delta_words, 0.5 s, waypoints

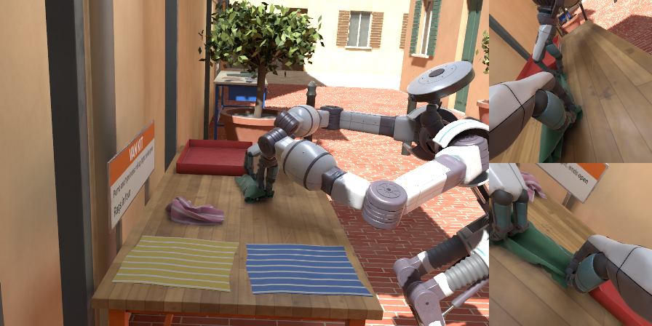R 76 579 1992, -4 100 0, -98 -4 -21, 0, tips 21 53 151, 29 70 154, 6 65 152. L 112 581 1794, -1 100 3, 20 3 -98, 0, tips 22 -52 151, 31 -69 154, 6 -66 152. Base. Camera 1459, 1 26 97, 100 -4 0

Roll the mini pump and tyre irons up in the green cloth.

R right 6 down 3 away 2 open 1t504519492i500483493m501497499 L right 6 down 3t502481492i499515494m500504498 B500499500
